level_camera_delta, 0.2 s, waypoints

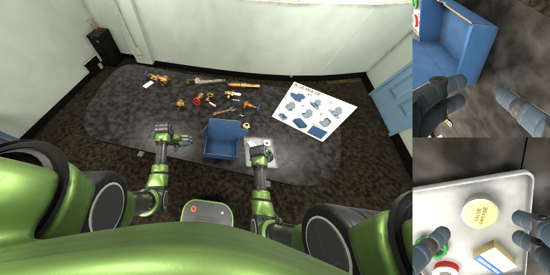R 351 875 340, 4 97 26, -99 0 14, 63, tips 0 -41 146, 12 40 146, -12 40 146. L -118 818 432, 70 69 16, -68 72 -15, 30, tips 0 24 146, 12 -23 147, -12 -24 147. Base. Camera 1695, 0 87 50, 100 0 0

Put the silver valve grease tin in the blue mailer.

R502527508500500500501t500500500i500500500m500500500 L500500500t500500500i500500500m500500500 B500500500
